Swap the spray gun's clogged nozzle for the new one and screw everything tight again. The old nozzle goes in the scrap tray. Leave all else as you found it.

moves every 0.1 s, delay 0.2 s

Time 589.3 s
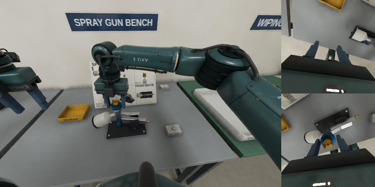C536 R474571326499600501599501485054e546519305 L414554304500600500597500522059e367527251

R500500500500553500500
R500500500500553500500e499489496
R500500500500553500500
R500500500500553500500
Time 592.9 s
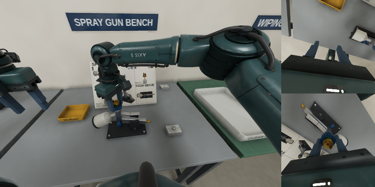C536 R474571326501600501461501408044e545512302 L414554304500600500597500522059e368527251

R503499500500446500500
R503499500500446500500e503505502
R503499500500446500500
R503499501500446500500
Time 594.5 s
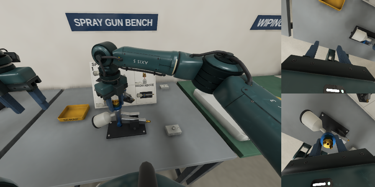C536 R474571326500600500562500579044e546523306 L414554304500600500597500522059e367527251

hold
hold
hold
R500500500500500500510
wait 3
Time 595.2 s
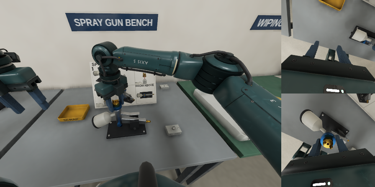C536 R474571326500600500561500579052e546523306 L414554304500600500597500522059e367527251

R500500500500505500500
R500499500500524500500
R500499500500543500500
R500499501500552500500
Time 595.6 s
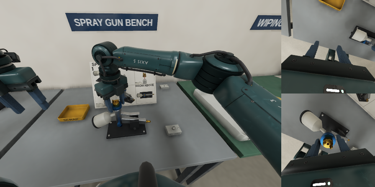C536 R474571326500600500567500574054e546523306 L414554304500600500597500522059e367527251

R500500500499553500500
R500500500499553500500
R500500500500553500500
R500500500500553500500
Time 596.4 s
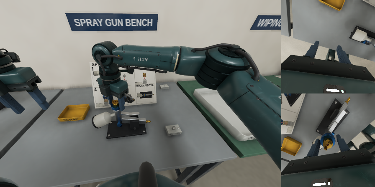C536 R474570326500600501576500435054e546519305 L414554304500600500597500522059e367527251

R500500500500553499500e498490496
R500500500500553499500
R500500500500553500500
R501500500500553500500
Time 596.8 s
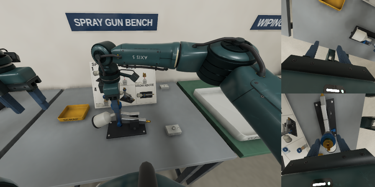C536 R474570326501600501508500400054e546516304 L414554304500600500597500522059e367527251

R501500500500553500500
R500500500500553500500
R500500499500553500500
R500500500500553500500
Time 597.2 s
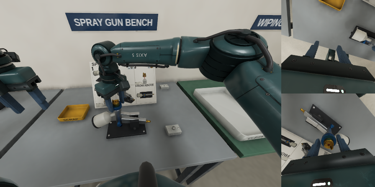C536 R474570326500600500435501424054e545512303 L414554304500600500597500522059e367527251

R500500500500553500500
R500500500499553500500e496488494
R500500500499553499500
R500500500500553499500
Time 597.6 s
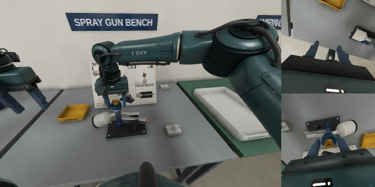C536 R474570326500600500400500492054e545509301 L414554304500600500597500522059e367527251

R500500500500548499500
R500500500500529500500
R500500500500510500500
hold
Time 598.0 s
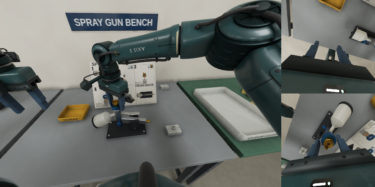C536 R474570326500600499419501559054e543504298 L414554304500600500597500522059e367527252

R500500500500500500460
R500500500500500500460
R500500500500499500460
R502500499500499500490
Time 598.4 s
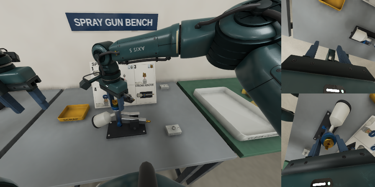C536 R474570326500600500422500562045e543503298 L414554304500600500597500522059e367527251

R502500499500495500490
R501500499500476500490
R501499499500457500500
R501499499500448500500
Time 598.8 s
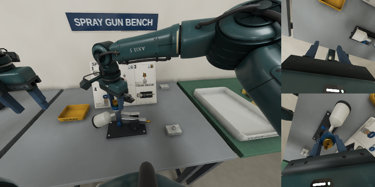C536 R474570326500600500417500556044e543503298 L414554304500600500597500522059e367527251

R502499499500446500500
R502499499500446500500
R502499499500446501500
R502499499500446501500
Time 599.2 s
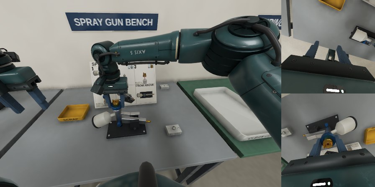C536 R474570326501600500401501485044e544508300 L414554304500600500597500522059e368527251

R502499499500446501500
R502499499500446501500e504505503
R503499499500446501500
R503499499500446501500
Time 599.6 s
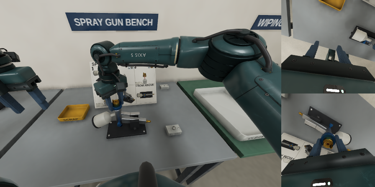C536 R474570326501600500440501420044e545512302 L414554304500600500597500522059e368527251

R503499499499446500500
R503499499499446500500
R503499500500446500500
R503499500500446500500
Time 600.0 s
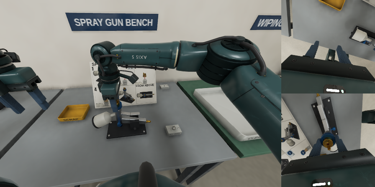C536 R474571326500600501515501401044e546515304 L414554304500600500597500522059e367527251

R503498500500447500500
R502498500500447500500
R502498501500446500500
R502498501500446500500
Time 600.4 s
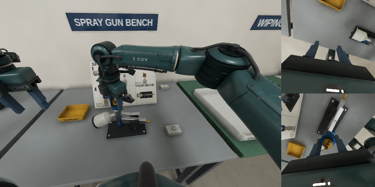C536 R474571326500600501580501440044e546519305 L414554304500600500597500522059e367527251

R502498501500446500500
R501498501500446500500e501501500
R501498501500446501500
R501498501500446501500
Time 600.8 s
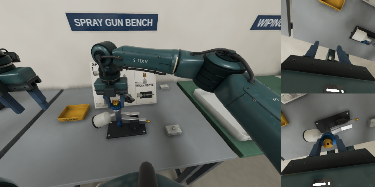C536 R474571326500600500599500515044e546522306 L414554304500600500597500522059e367527251

R501498501500452501500
R500498500500471501500
hold
R500498500
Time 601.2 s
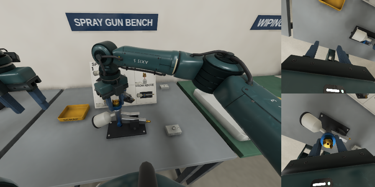C536 R474570326500600500565500576044e546523306 L414554304500600500597500522059e367527251

hold
R500500500500500500500
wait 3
R500500500500500500510
hold
hold
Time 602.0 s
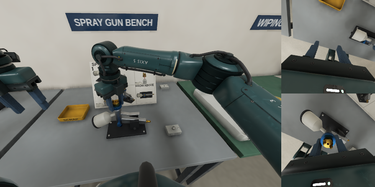C536 R474570326500600500562500579044e546524306 L414554304500600500597500522059e367527251

hold
R500500500500502500500
R500499500500519500500
R500499500500540500500
R500499500500551500500
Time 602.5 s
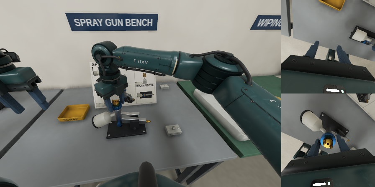C536 R474570326500600500563500578054e546524306 L414554304500600500597500522059e367527251

R501500500499553500500
R500500500499553500500
R500500500500553500500
R500500500500553500500
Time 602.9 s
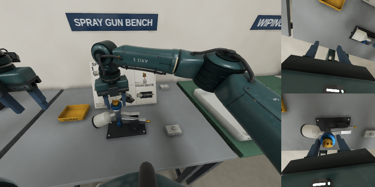C536 R474570326500600500598500522054e546522306 L414554304500600500597500522059e367527251

R501500500500553500500
R500500500500553500500
R500500500500553500500
R500500500500553500500
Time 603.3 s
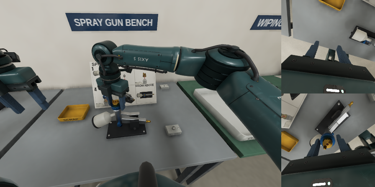C536 R474570326500600500585500447054e546519305 L414554304500600500597500522059e367527251

R500500500500553499500
R500500500500553499500e498490496
R500500500500553500500
R501500500500553500500
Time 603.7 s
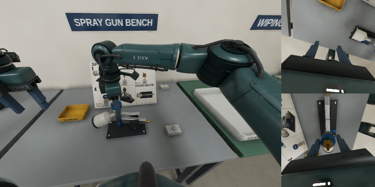C536 R474570326501600501522501402054e546517304 L414554304500600500597500522059e367527251

R501500500500553500500
R500500500500553500500
R499500500500553500500
R500500500500553500500
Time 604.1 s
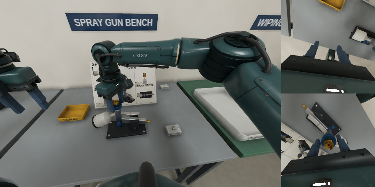C536 R475570326501600500446501416054e546513303 L414554304500600500597500522059e367527251

R500500500500553500500
R501500500499553500500e497487494
R500500500499553500500
R500500500500553499500
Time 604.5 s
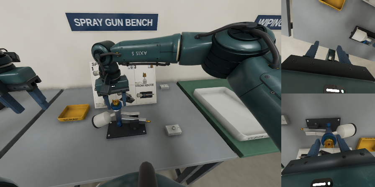C536 R474570326500600500402500478054e545509301 L414554304500600500597500522059e367527251

R500500500500550499500
R500500500500533500500
R500500500500513500500
hold
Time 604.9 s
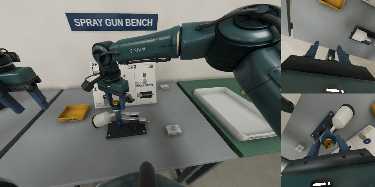C536 R474570326500600500415500552054e543504299 L414554304500600500597500522059e367527251

R500500500500500500460
R500500500500500500460
R501500500500500500460
R502500499500499499460
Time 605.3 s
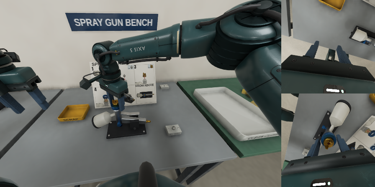C536 R474570326500600500421500562052e543503298 L414554304500600500597500522059e367527251

R502500499500497499490
R502500499500479500490
R502500499500458500490
R502500498500447500500
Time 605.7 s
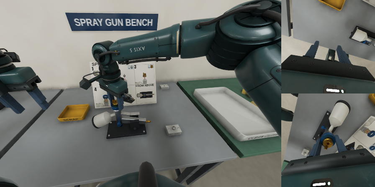C536 R474570326500600500421500561044e543504298 L414554304500600500597500522059e367527251

R502499498500445500500
R502499498500444500500
R503499498500444500500
R503499498500444500500
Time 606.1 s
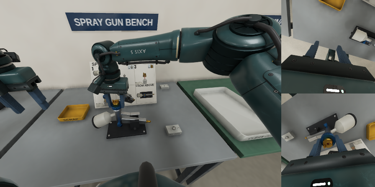C536 R474570326500600500400500497044e544508300 L414554304500600500597500522059e368527251

R503499498500444500500
R503499498500444501500
R503499499500444501500
R503499499500444500500e503507503
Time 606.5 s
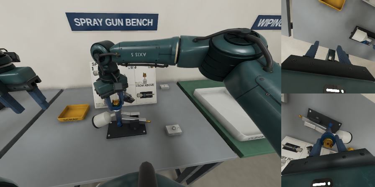C536 R474570326501600500434501425044e545512302 L414554304500600500597500522059e368527251

R504499499500444500500
R504499499500444500500
R504499500500444500500
R503499500500444500500
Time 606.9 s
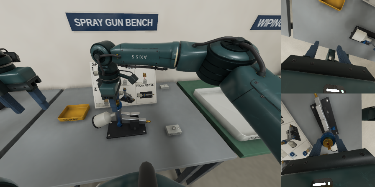C536 R474570326500600501509501400044e546516304 L414554304500600500597500522059e368527251

R503499500500444500500
R503499500500444500500
R503499501500445501500e504502501
R502499501500445501500
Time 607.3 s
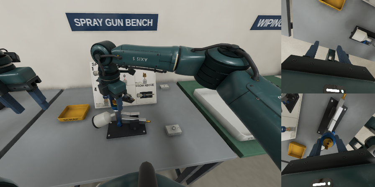C536 R474570326500600501579500439044e546520305 L414554304500600500597500522059e367527251

R502499501500444501500
R502498501500444501500
R502498501500444501500
R501498501500445501500
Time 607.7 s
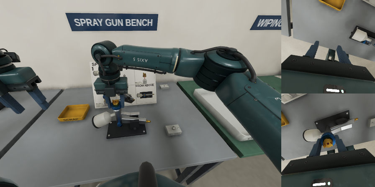C536 R474570326500600500599500515044e546521306 L414554304500600500597500522059e367527251

R501500500500448500500
R500500500500465500500
R500500500500486500500
hold
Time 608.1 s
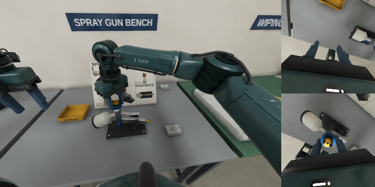C536 R474570326500600500558500582044e546524306 L414554304500600500597500522059e367527251

hold
R500500500500500500510
hold
hold
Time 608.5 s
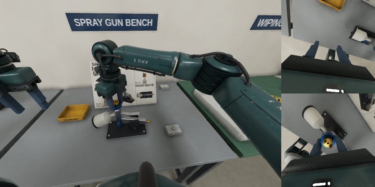C536 R474570326500600500547500588044e546524306 L414554304500600500597500522059e367527251

hold
hold
R500496500
R500491500
R500488500
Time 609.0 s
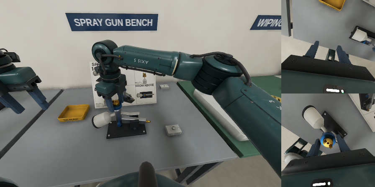C536 R474570326500600500547501588054e546524306 L414554304500600500597500522059e367527251

R500489500
R500492500
R500496500
R500498500
